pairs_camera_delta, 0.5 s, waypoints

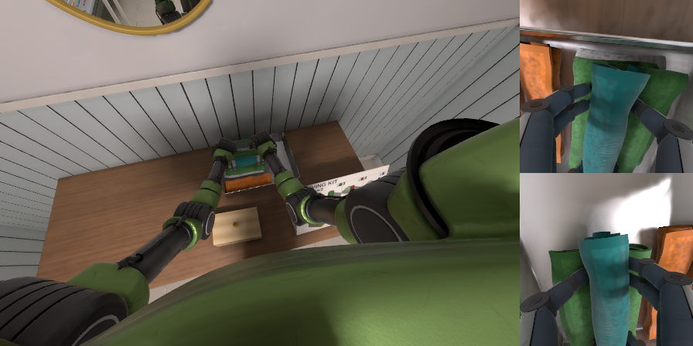R -5 -82 1032, 2 52 86, 23 83 -51, 41, tips 0 -29 145, 12 28 146, -12 28 146. L -151 -50 1018, 3 51 86, -23 -83 51, 43, tips 0 32 146, 12 -29 147, -12 -29 147. Base. Camera 963, 0 -43 -90

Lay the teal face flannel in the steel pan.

R: position x=+0 y=-1 z=-2 grip=+11 thumb thumb_x=+0 thumb_y=-6 thumb_z=+0 index index_x=+0 index_y=+6 index_z=+0 middle middle_x=+0 middle_y=+6 middle_z=+0 | L: position x=+1 y=-1 z=+0 rotation rx=+0.0 ry=+0.0 rz=+0.5 grip=+10 thumb thumb_x=+0 thumb_y=+6 thumb_z=+0 index index_x=+0 index_y=-5 index_z=+0 middle middle_x=+0 middle_y=-5 middle_z=+0 | base forward=+0 left=+0 turn_left=+0.0
